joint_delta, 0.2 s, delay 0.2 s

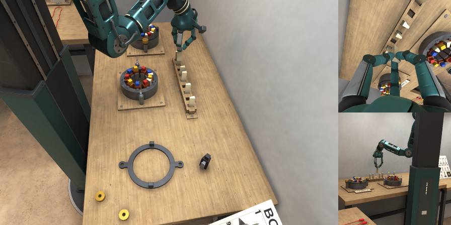R joints -59 4 107 -25 -79 -142, 311 293 150, 0 1 -100, -95 -31 0, 6, tips 0 -10 151, 11 6 151, -10 6 151. Torso joints 844. Base. Camera 316 -465 665, -3 62 -78, 99 11 5

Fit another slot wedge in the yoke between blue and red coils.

R456382665589502351497t500515491i479488485m522487484 B500500500
